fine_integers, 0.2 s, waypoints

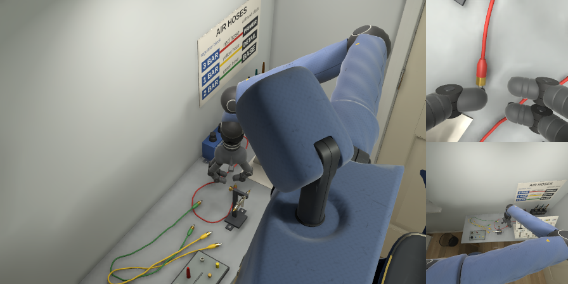R 466 -671 50, 4 -4 -100, 93 36 2, 19, tips 0 -21 158, 15 20 160, -15 20 161. Base. Camera -25 471 1391, 32 -66 -68, -90 -43 -1
46628,-67099,4976,17481,25453,-144,1856,0,-2139,15819,1517,1972,16012,-1517,1961,16051,0,0,0

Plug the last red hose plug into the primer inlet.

45415,-66357,2260,18189,25528,110,1835,0,-2199,15842,1517,2041,16016,-1517,2017,16056,16,-4,-1
